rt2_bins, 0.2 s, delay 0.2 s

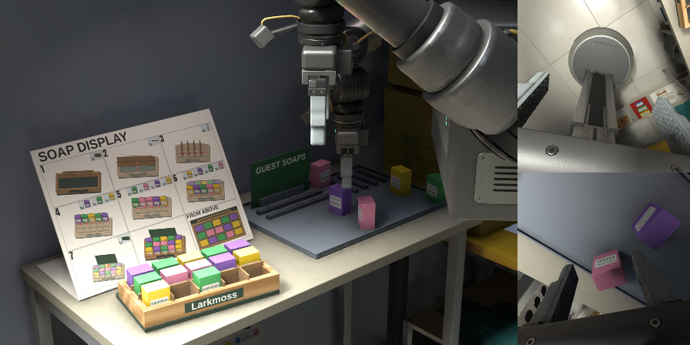R 281 -511 122, 0 1 -100, 7 -100 -1, 58. L 313 50 428, 0 0 -100, 0 -100 0, 110. Base. Camera 259 1253 821, 11 -92 -36, -99 -11 -2

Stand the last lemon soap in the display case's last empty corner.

0 103 90 128 129 128 156 120 128 128 128 128 128 128 0 128 128 128
